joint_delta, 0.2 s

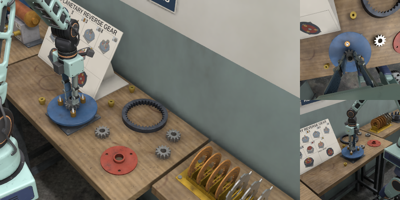R joints -39 22 -3 121 1 37 23, 358 241 96, 0 -1 -100, 22 -98 1, 27. Torso joints 399. Base. Camera -28 -714 934, 48 61 -64, 82 -57 7

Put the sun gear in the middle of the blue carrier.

R501504500501500494500490
